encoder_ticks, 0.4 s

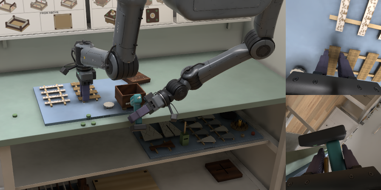R joints 12 12 -77 72 -25 8 44, 174 189 824, -13 91 -39, -78 15 61, 46. L joints 2 3 11 82 -21 -83 -80, 430 314 812, 0 0 -100, 100 1 0, 27. Torso joints 665. Base. Camera -1166 676 1630, 83 -33 -44, -35 -94 4
2189,2188,1167,2864,1763,2139,2548,46,2069,2079,2177,2976,1811,1098,1134,27,665,0,0,2048

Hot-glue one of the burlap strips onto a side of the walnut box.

2186,2209,1170,2882,1761,2143,2548,37,2068,2080,2177,2975,1810,1100,1133,0,665,0,0,2048
